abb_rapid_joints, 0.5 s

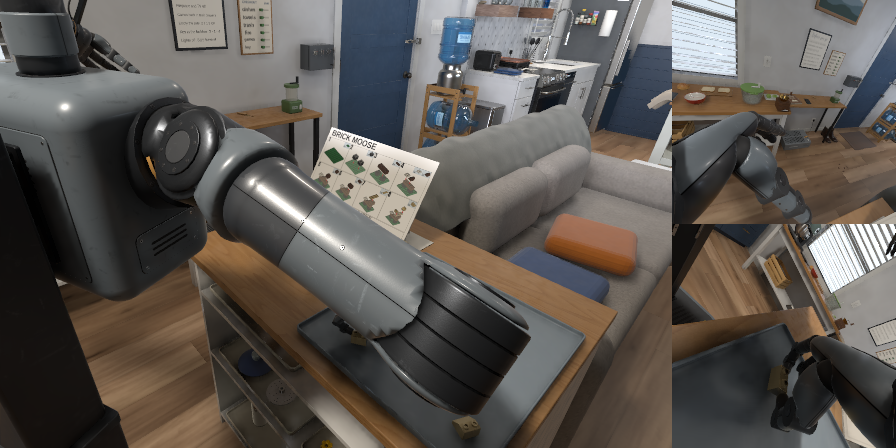R joints -37 74 -4 125 101 -36 -93, 328 -318 18, 32 3 -95, 10 99 6, 14, tips 17 24 108, 26 67 109, 6 44 67, -13 40 59. L joints -28 78 64 134 -111 84 -73, 440 349 467, 66 -33 -67, -41 -91 5, 96, tips 17 13 122, 29 -106 123, 6 -107 125, -18 -107 121. Torso joints 755. Base. Camera -263 -501 617, 81 34 -48, 41 -91 4
T_ROB_R: MoveAbsJ [-37.2,74.3,-3.6,125.4,101.1,-36.1,-92.9], vmax, fine, tool0;
T_ROB_R: g_MoveTo 14.5;
T_ROB_R: Set_thumb [16.6,24.5,107.6];
T_ROB_R: Set_index [25.8,66.8,109.1];
T_ROB_R: Set_middle [5.6,44.1,67.4];
T_ROB_R: Set_ring [-13.3,40.5,59.3];
T_ROB_L: MoveAbsJ [-27.8,77.8,64.1,134.4,-111.0,83.9,-72.8], vmax, fine, tool0;
T_ROB_L: g_MoveTo 96.0;
T_ROB_L: Set_thumb [16.8,12.6,122.0];
T_ROB_L: Set_index [29.1,-106.0,123.5];
T_ROB_L: Set_middle [5.6,-106.9,124.6];
T_ROB_L: Set_ring [-18.0,-107.0,121.0];
Set_torso [755.0];
Set_base [0.0,0.0,0.0];

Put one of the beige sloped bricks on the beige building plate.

T_ROB_R: MoveAbsJ [-33.7,82.0,-6.0,134.1,82.8,-25.8,-57.6], vmax, fine, tool0;
T_ROB_R: g_MoveTo 0.4;
T_ROB_R: Set_thumb [18.4,30.3,106.3];
T_ROB_R: Set_index [25.8,59.5,106.4];
T_ROB_R: Set_middle [5.6,45.1,63.8];
T_ROB_R: Set_ring [-13.3,41.5,57.1];
T_ROB_L: MoveAbsJ [-27.7,78.0,64.2,134.2,-110.9,84.0,-72.9], vmax, fine, tool0;
Set_torso [753.7];
